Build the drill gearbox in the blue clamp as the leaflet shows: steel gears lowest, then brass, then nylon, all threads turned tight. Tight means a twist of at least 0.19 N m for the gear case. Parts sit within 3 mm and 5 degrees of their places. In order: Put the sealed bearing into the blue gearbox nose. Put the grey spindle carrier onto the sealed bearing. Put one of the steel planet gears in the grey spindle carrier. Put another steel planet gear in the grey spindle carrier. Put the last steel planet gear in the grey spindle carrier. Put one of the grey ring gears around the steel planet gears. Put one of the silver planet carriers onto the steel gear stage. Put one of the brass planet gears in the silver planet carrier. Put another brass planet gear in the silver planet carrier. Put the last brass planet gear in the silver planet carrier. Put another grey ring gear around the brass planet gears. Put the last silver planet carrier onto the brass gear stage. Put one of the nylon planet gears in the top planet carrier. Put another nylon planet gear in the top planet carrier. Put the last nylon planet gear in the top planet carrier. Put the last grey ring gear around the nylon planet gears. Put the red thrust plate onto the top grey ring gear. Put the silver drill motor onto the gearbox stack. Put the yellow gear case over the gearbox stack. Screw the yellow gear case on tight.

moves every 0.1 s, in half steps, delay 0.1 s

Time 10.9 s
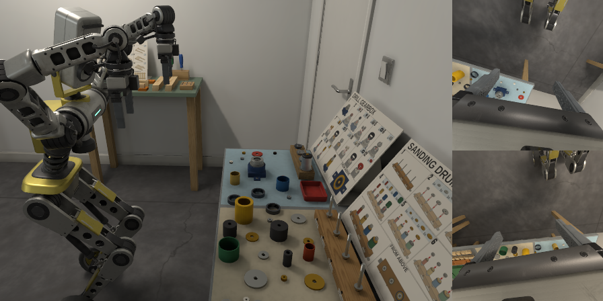C525 R424580473500600500494500600110e358549456 L442571554500600500494500600110e390545594

hold
R500496500 L500496500
R500484500e500484500 L500484500e500484500
R500468500e500468500 L500470500e498466501
R500456500e500458500 L500456500e502458499
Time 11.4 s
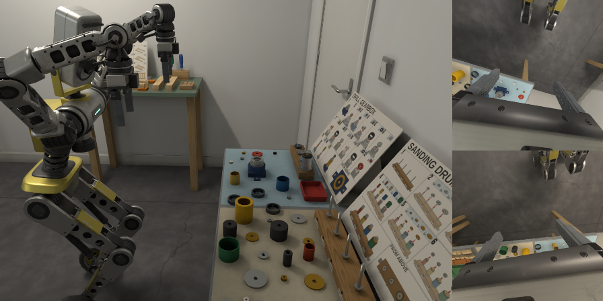C525 R424578473500600500494500600110e358547456 L442568554500600500494500600110e390544594

R500448500e502454503 L500446500e506464494
R500448500e502454503 L500448500e506464494
R500456500e501458502 L500456500e502460499
R500462500e500460500 L500462500e500458500
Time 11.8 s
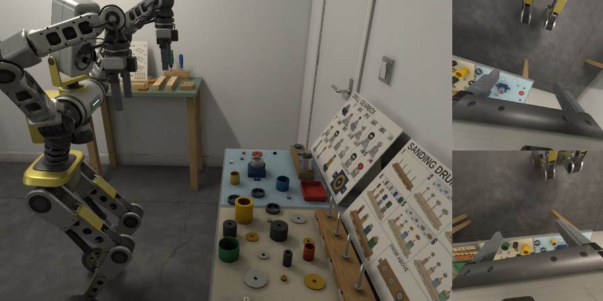C525 R424568473500600500494500600110e359538457 L442559554500600500494500600110e390536593

R500462500e499460498 L502462499e498458501
R500458500e500458500 L500458500e500458500
R500460500e500458500 L500460500e500458500
R500462500e500460500 L500462500e498458501
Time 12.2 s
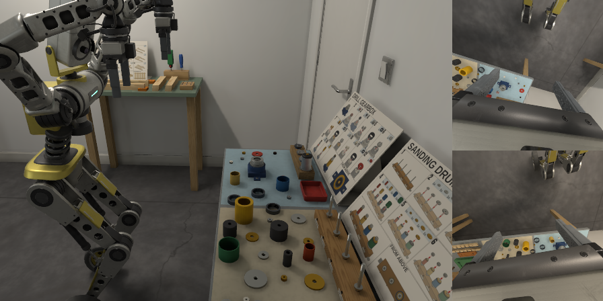C525 R424559473500600500494500600110e358529457 L442550554500600500494500600110e390527593

R500466500e498462497 L500464500e498456504
R500474500e497466495 L500474500e495456507
hold
hold
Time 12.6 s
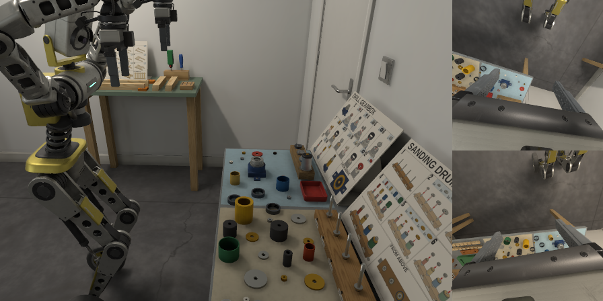C525 R424552473500600500494500600110e358521456 L442543554500600500494500600110e390517594

hold
hold
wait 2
R499500498
R496502493502504499500
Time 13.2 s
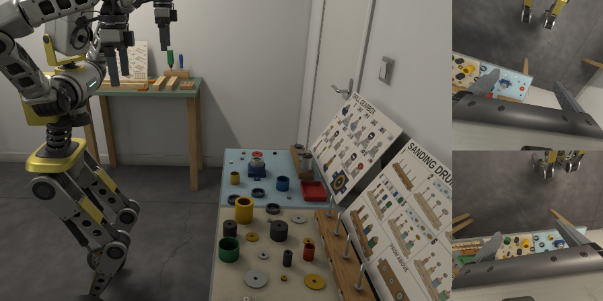C525 R424552473500600500494500600110e358520456 L442543554500600500494500600110e390517594

R491504484502506499500
R487508477503508498500
R482512473504512500500
R479514468506514499500e473520481
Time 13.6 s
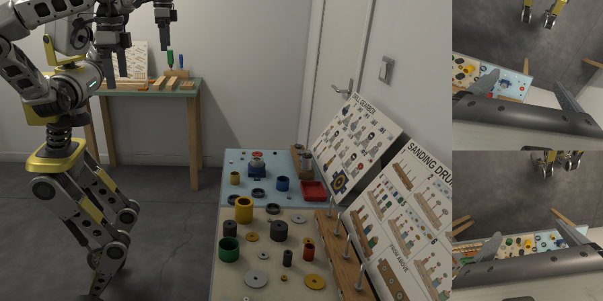C525 R423553471501600501497499600110e356522454 L442543554500600500494500600110e390517594

R477520464508516498500e469526478
R474526462509516500500e469534474
R472532463510516501500
R473538465512516500500
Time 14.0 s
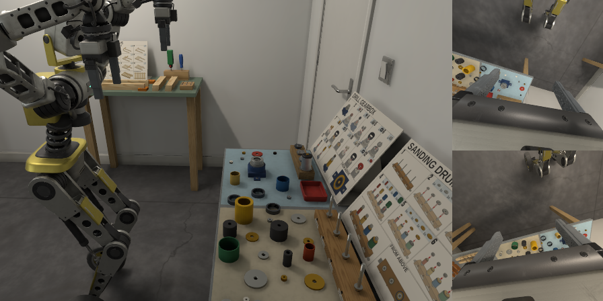C525 R418557463502600507510493599110e350528449 L442543554500600500494500600110e390517594

R474544471512516500500
R477550476513514502500
R482556485515512503500e483564466
R487560494515510503500e492572466
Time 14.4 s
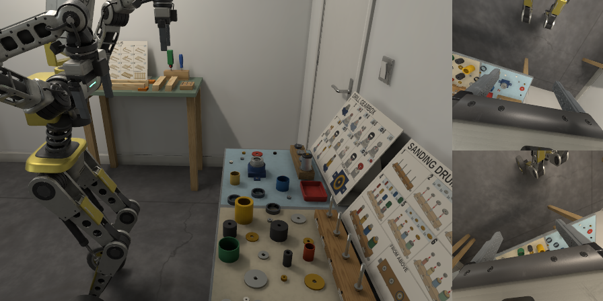C525 R412567457503599516521484596110e343539442 L442543554500600500494500600110e390517594

R492562502515506505500e501570469
R498560513513504506500e510566473
R504558523512500505500e518568476
R509554532509496504500e525566479
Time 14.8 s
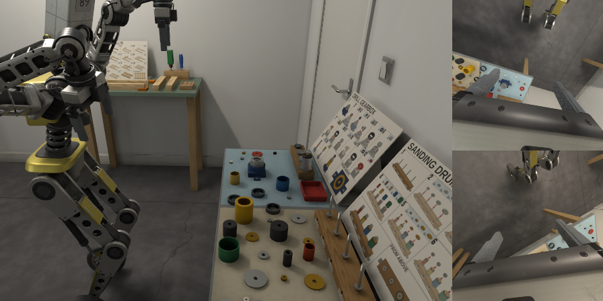C525 R410580457502596527527473593110e343554435 L442543554500600500494500600110e390517594

R512550541506492503500e534560483
R515544547503490505500e542554485
R517538550500488504500e551546489
R518530552498486501500e553536493
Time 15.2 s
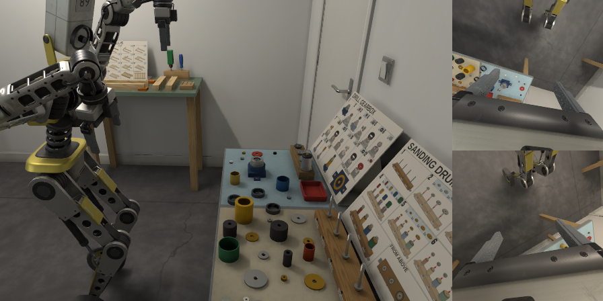C525 R413591465497595532523469592110e350567431 L442543554500600500494500600110e390517594

R516524553496486500500e555526496
R515518554490486499500e556518501
R513514550489484497500e555510503
R511510544488486495500e552504507
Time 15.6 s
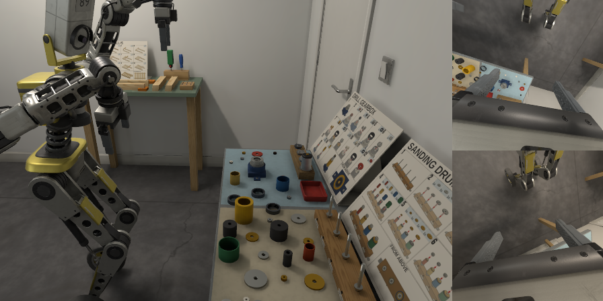C525 R416596477494596528513473595110e362574431 L442543554500600500494500600110e390517594

R509506541486488496500e548494507 Le498498501
R506504535485488495500e544488509
R507500533483488494500e544482512
R505500529484490496500e538480510
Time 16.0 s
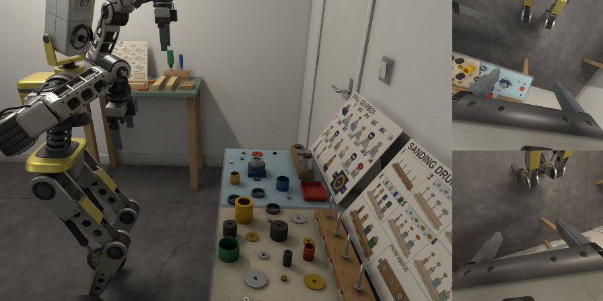C525 R418598485495598517503483598110e372573432 L442543554500600500494500600110e390517594

R505500520485492495500e528480509
R502498515487494494500e521480509
R502498512490496494500
R503498510491496496500
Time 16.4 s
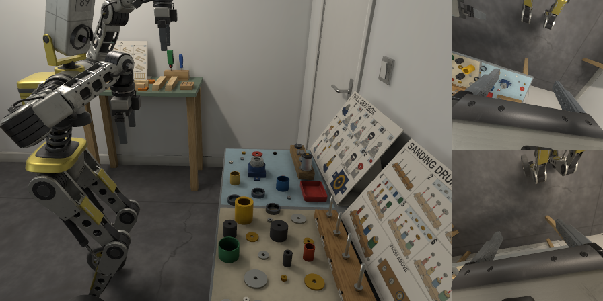C525 R419598490497600507497493600110e379569434 L442543554500600500494500600110e390517594

R501500506
R499500503497498499500
R498500501497498499500
hold
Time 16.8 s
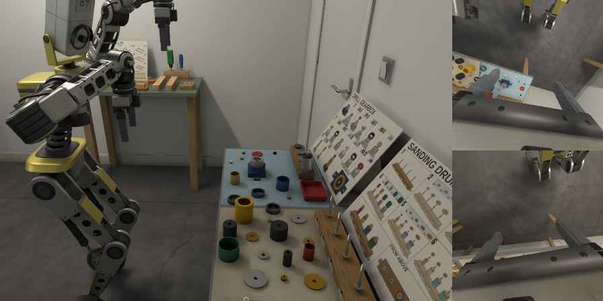C525 R420598492500600501495499600110e381567435 L442543554500600500494500600110e390517594

hold
hold
B504500497
B515500490
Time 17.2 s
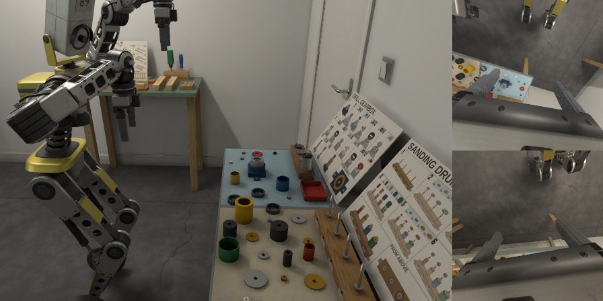C525 R419598492500600500494500600110e382567435 L442543554500600500494500600110e390517594

B530499480
B544499470
B554498464
B558498462
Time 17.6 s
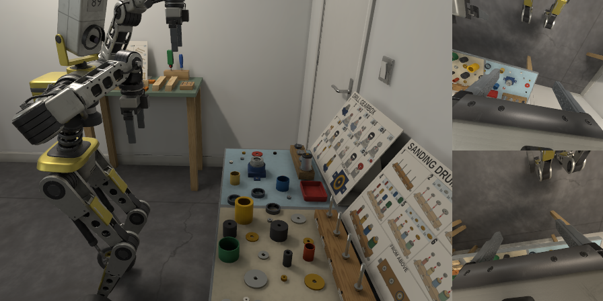C525 R429598487500600500501500600110e386567434 L456542547500600500501500600110e402517591

L501500497 B555498463
B547499467
B535499475
L497498502 B520500486
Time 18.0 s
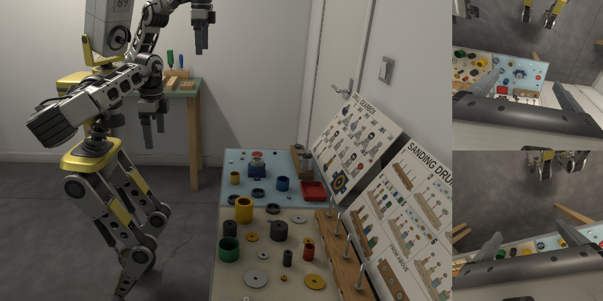C525 R442598479500600500510500599110e396567430 L475543536500600500511500599110e429517584

R498498501 B510500499
B514500513
B529500526
L508504502 B542501534
